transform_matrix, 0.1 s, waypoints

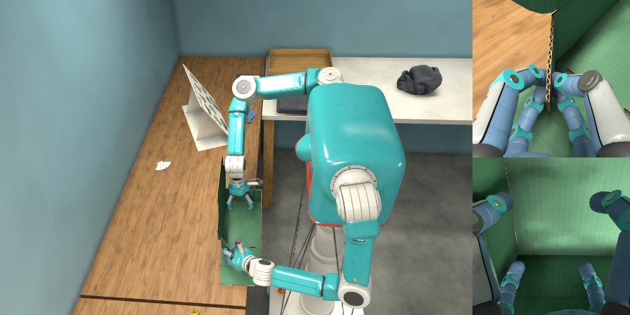R 365 -74 895, -7 -4 -100, 68 73 -7, 90, tips 0 -51 123, 52 0 123, 0 52 123, -51 0 123. L 394 144 861, 62 -65 -43, -31 -71 63, 0, tips 0 5 121, 8 0 121, 0 -8 122, -7 0 122. Base. Camera 249 984 2102, 9 -74 -67, -100 -8 -4
right matrix: -0.732 0.678 -0.069 0.365 0.681 0.732 -0.038 -0.074 0.025 -0.074 -0.997 0.895; gripper: 0.090; thumb: 0.000 -0.051 0.123; index: 0.052 0.000 0.123; middle: 0.000 0.052 0.123; ring: -0.051 0.000 0.123
left matrix: 0.717 -0.312 0.623 0.394 0.256 -0.714 -0.652 0.144 0.648 0.627 -0.432 0.861; gripper: 0.000; thumb: 0.000 0.005 0.121; index: 0.008 0.000 0.121; middle: 0.000 -0.008 0.122; ring: -0.007 0.000 0.122
base: 0.000 0.000 0.000

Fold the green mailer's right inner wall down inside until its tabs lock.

right matrix: -0.738 0.672 -0.064 0.367 0.674 0.737 -0.040 -0.070 0.020 -0.073 -0.997 0.846; gripper: 0.091; index: 0.053 0.000 0.123
left matrix: 0.725 -0.306 0.617 0.392 0.248 -0.719 -0.649 0.148 0.642 0.623 -0.446 0.853; thumb: 0.000 -0.016 0.104; index: -0.023 0.000 0.094; middle: 0.000 0.024 0.093; ring: 0.026 0.000 0.091
